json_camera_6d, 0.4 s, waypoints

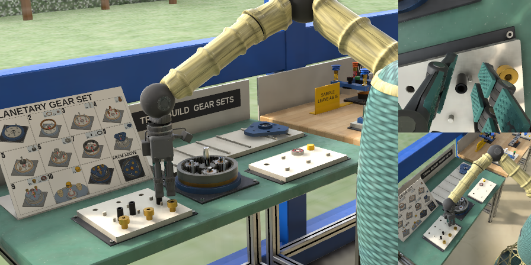R -90 142 1500, 6 96 28, 13 27 -95, 31. Camera 615, -6 -96 -28
{"arm": {"position": [-0.090, 0.142, 1.500], "rotation": [0.990, -0.090, 0.107, 0.128, 0.274, -0.953], "gripper": 0.031}}

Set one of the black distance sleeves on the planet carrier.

{"arm": {"position": [-0.090, 0.141, 1.500], "rotation": [0.990, -0.090, 0.106, 0.127, 0.274, -0.953], "gripper": 0.008}}
